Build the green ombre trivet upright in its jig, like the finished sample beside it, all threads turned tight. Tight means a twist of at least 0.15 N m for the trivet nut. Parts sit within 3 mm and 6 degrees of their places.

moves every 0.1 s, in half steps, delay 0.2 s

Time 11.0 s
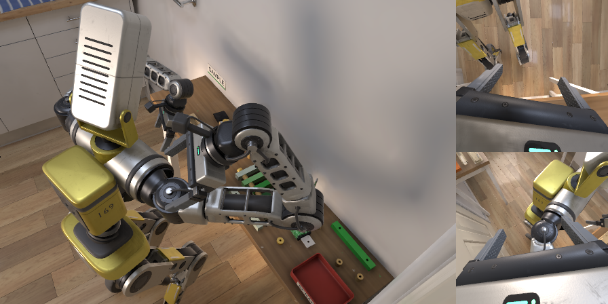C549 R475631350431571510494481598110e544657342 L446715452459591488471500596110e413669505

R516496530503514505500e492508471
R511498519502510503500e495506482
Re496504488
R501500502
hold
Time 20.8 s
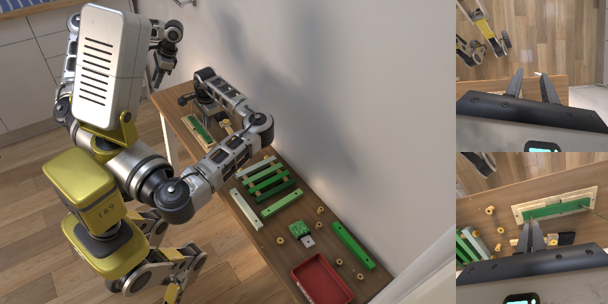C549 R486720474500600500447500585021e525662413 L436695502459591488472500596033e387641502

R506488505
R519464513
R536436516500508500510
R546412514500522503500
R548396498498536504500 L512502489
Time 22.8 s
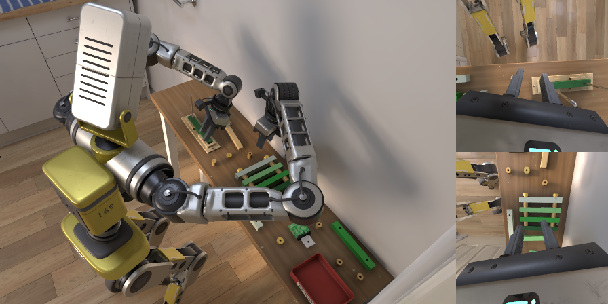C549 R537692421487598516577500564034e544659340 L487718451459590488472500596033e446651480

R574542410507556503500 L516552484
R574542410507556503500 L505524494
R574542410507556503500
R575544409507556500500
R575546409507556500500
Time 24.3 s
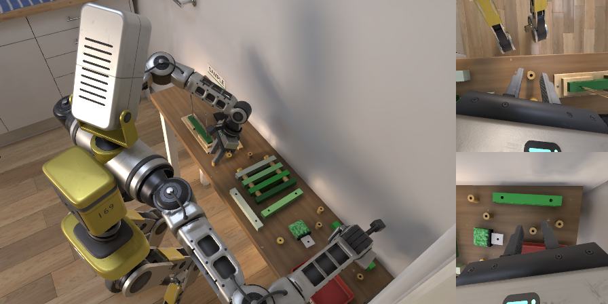C549 R594727350529592528568501427034e516675299 L493732445459591488472500596033e451658476

R515508482500512497500
hold
hold
hold
hold
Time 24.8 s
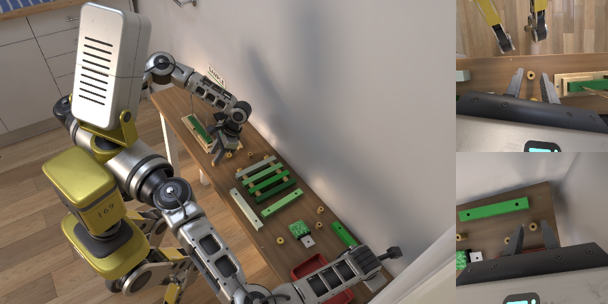C549 R602732340536591522552500415034e516675299 L493732445459591488472500596033e451658476

R501500502
hold
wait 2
L501510502
L501522502
L500530500
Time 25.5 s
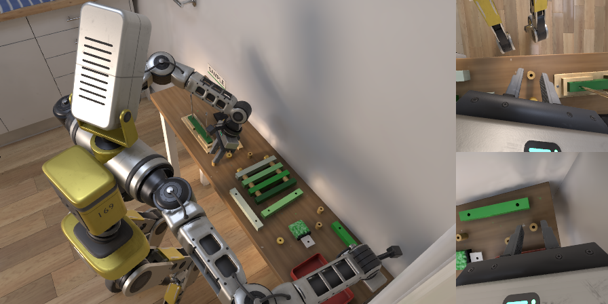C549 R602732340536591522552500415034e517675299 L493732445459591488472500596033e451659476

L500530500
L500526500
L500518500
L500512500
L500506500500500500466
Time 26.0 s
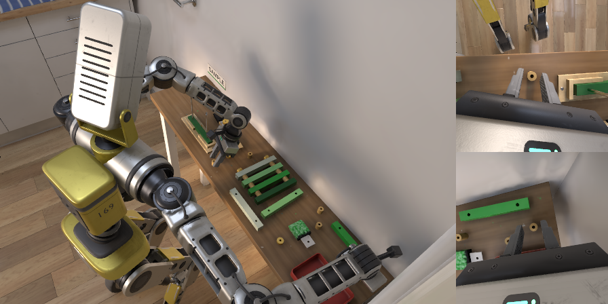C549 R602732341536591522552500415034e517675299 L493739446459591488472500596033e452663476

hold
L500500500
hold
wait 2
L501496502
L501478509500504500500
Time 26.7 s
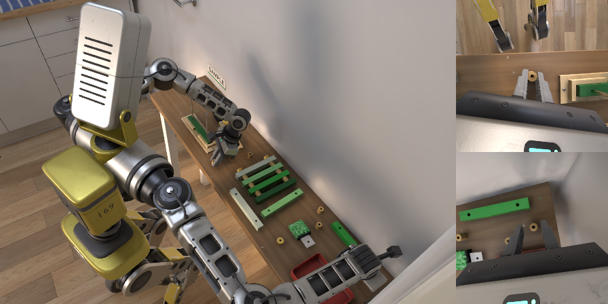C549 R602732341536591522552500415034e517675299 L493740446459591488472500596016e452664475

L506458523500508500500
L513448554500520500500
L522446587500530500500e496476498
L523444606500536500500
L518444607500538500500
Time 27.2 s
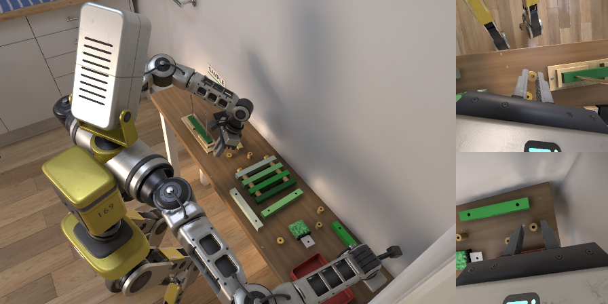C549 R602732341536591522552500415034e517675299 L496730457458591493485500599016e451659476

L499440603500538500500
L478436598500538500500
L454432588502538499500e448444544
L439432577501538502500e432436545
L426434566501538502500e421438548
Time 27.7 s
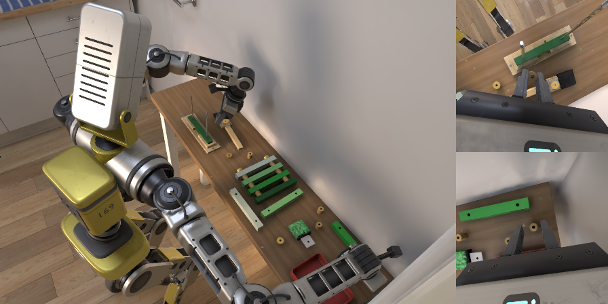C549 R602732341536591522552500415034e517675299 L493714483459591508519500598016e444651482

L422440557500536500500e414446545
L432450542500528500500e424458534
L449464528500520503500e444474522
L475482513500510503500e472486509
L493496505500504500500
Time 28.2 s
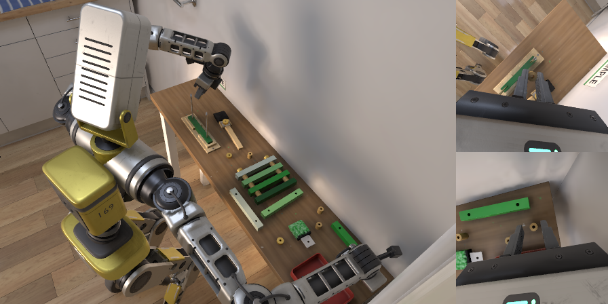C549 R602732341536591522552500415034e516675299 L475699496463591519546500589016e425638492

L500500500
hold
R500502500 L498500501
R500510500 L486500508
R500520500 L475500513
R500528500 L476502512
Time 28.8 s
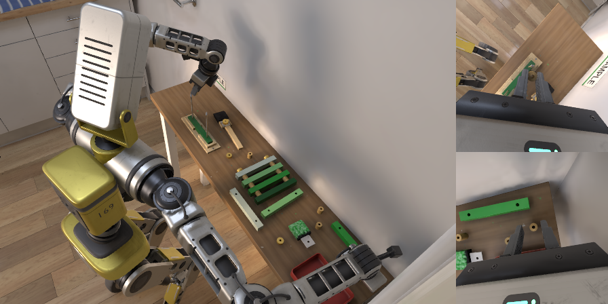C549 R602733341536591522552500415034e517675299 L474699497463591520548500588016e423637493

R500530500 L486504505
R500526500 L494510502
R500518500 L498514501
R500512500 L500520500
R500506500500500500466 L500528500
